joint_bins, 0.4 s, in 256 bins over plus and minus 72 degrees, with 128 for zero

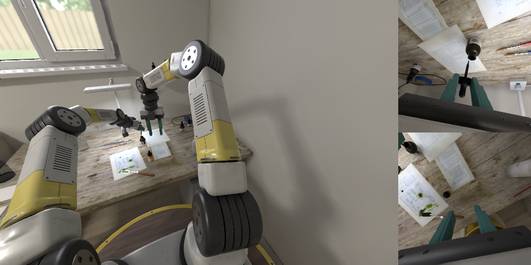R joints 10 42 30 82 -31 67 -136, 672 -96 225, -1 0 -100, -28 -96 0, 44. L joints 6 69 27 56 -18 21 -27, 925 -19 128, 59 -40 -70, 56 83 0, 27. Camera -52 -36 663, 77 -34 -54, -40 -92 0

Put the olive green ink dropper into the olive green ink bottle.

128 129 128 127 127 129 126 102 130 133 133 122 128 130 121 0
